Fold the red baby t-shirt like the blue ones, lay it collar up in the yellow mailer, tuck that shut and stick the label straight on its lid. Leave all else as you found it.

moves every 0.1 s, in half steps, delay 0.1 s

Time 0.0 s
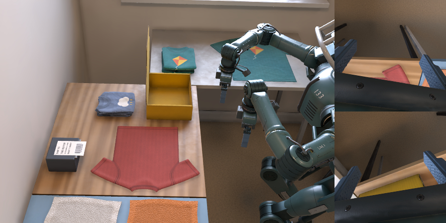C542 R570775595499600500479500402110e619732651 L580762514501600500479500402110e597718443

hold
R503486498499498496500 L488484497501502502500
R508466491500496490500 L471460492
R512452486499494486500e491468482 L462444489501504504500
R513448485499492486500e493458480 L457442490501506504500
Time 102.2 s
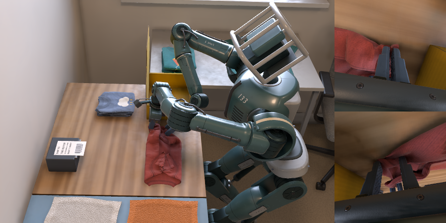C542 R507803562441581501498500400030e521717621 L490800563483598505502495600005e517719492

R501506502
hold
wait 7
R500506500500500497497
hold
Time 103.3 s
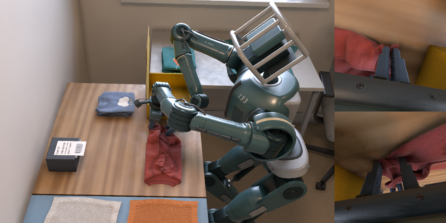C542 R507803562441580501498499400028e521718621 L490800563483598505502495600005e517719492

R501506502502500499497
hold
R501506502502500499497
R500506500
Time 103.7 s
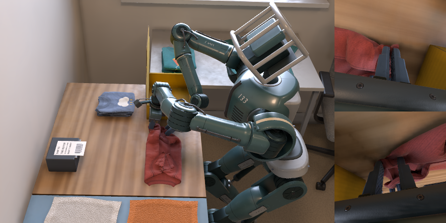C542 R507803562440580501499500400022e520718621 L490800563483598505502495600005e517719492

hold
hold
R501506502502500499497
R500506500
hold
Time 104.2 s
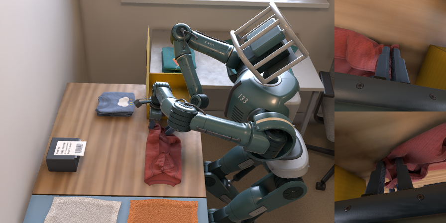C542 R507803561440580501499500400019e520718621 L490800563483598505502495600005e517719492

hold
R501506502500500497496
R500506500
hold
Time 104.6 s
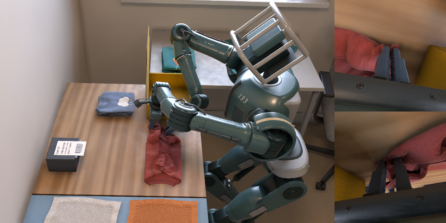C542 R507803561441581500499500400016e520718621 L490800563483598505502495600005e517719492

hold
R500506503500500500496
R500506500
hold
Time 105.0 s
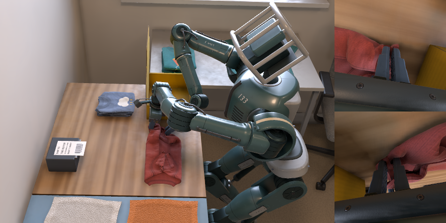C542 R507803561440580500499499400012e520718621 L490800563483598505502495600005e517719492

hold
R500506503502500499497
R498506501502500499505
hold
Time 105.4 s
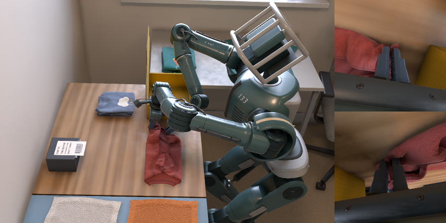C542 R507803561440580500499499400008e520718620 L490800563483598505502495600005e517719492

R498506501502500499490
R500506500502500499497
R500506500502502499504
R498506501499502498495
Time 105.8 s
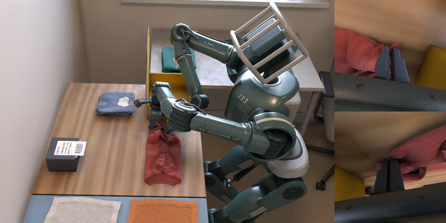C542 R507803561440580501499500400003e520718620 L490800563483598505502495600005e517719492

R499506498499500498500
hold
hold
hold
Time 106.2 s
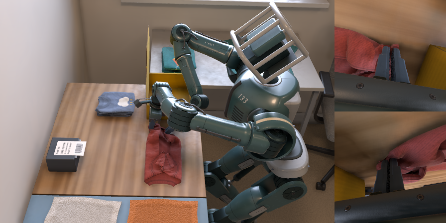C542 R507803561441580501499500400002e520718620 L490800563483598505502495600005e517719492

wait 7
R503498500
R504494502499500496500
R504492502501500494500
R506490501
R507488500500500497500
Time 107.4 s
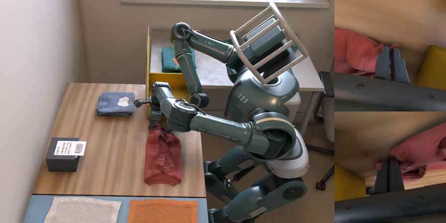C542 R508802561443582501499500400002e521716621 L490800563483598505502495600005e517719492

R508488501499500496500
R511492501500500493500
R514496502501500492500
R517498502501500492500
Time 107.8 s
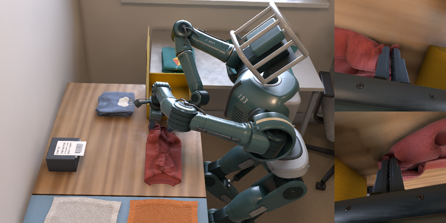C542 R510800561446584501499500400002e522714623 L490800563483598505502495600005e517719492

R517498502500500490500
R517498502500502490500
R517496502500500490500
R517496502500500490500
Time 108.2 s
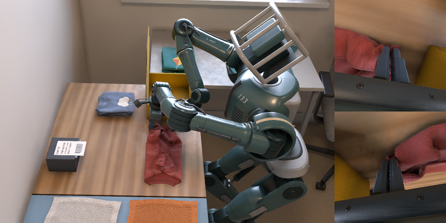C542 R514799562452588501498500400002e523714624 L490800563483598505502495600005e517719492

R517498502500500490500
R517498502500500490500
R517498502500500490500
hold
